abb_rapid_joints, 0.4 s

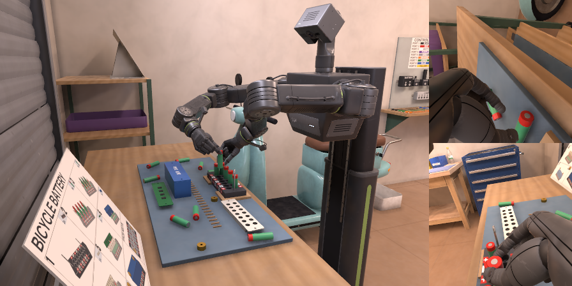R joints 83 34 -95 82 146 -65 -23, 452 -23 144, -72 26 -64, 34 94 0, 6, tips 14 26 104, 13 51 105, 5 38 52, -9 36 47, -18 35 42. L joints 95 -3 -118 114 29 -60 39, 389 -148 56, 64 12 -76, -1 99 14, 13, tips 12 -21 105, 12 -58 105, 5 -36 62, -8 -34 55, -18 -33 50. Torso joints 716. Base. Camera 791 997 461, -29 -92 -26, -95 30 -1
T_ROB_R: MoveAbsJ [83.4,33.9,-95.5,82.0,146.0,-65.0,-23.4], vmax, fine, tool0;
T_ROB_R: g_MoveTo 5.9;
T_ROB_R: Set_thumb [13.8,25.9,104.4];
T_ROB_R: Set_index [13.0,50.9,105.3];
T_ROB_R: Set_middle [5.4,37.9,52.4];
T_ROB_R: Set_ring [-8.8,35.9,46.7];
T_ROB_R: Set_little [-18.4,35.0,42.3];
T_ROB_L: MoveAbsJ [95.2,-3.1,-117.6,114.2,29.4,-60.2,39.2], vmax, fine, tool0;
T_ROB_L: g_MoveTo 13.0;
T_ROB_L: Set_thumb [12.1,-21.4,104.6];
T_ROB_L: Set_index [12.4,-57.6,105.0];
T_ROB_L: Set_middle [5.3,-36.4,62.2];
T_ROB_L: Set_ring [-8.2,-33.8,55.5];
T_ROB_L: Set_little [-17.9,-32.5,49.9];
Set_torso [715.5];
Set_base [0.0,0.0,0.0];

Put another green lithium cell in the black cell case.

T_ROB_R: MoveAbsJ [78.5,32.6,-95.4,79.1,144.1,-64.1,-27.1], vmax, fine, tool0;
T_ROB_R: g_MoveTo 0.0;
T_ROB_R: Set_thumb [16.0,43.7,98.3];
T_ROB_R: Set_index [16.1,34.0,98.4];
T_ROB_R: Set_middle [5.3,37.4,52.7];
T_ROB_R: Set_ring [-8.5,35.6,46.8];
T_ROB_R: Set_little [-18.1,34.9,42.3];
T_ROB_L: MoveAbsJ [95.1,-3.1,-117.7,114.0,29.3,-60.1,39.1], vmax, fine, tool0;
T_ROB_L: g_MoveTo 13.7;
T_ROB_L: Set_thumb [12.1,-21.2,104.6];
T_ROB_L: Set_index [12.2,-57.3,104.9];
T_ROB_L: Set_middle [5.3,-36.7,61.7];
T_ROB_L: Set_ring [-8.2,-33.8,55.3];
T_ROB_L: Set_little [-17.6,-32.6,49.1];
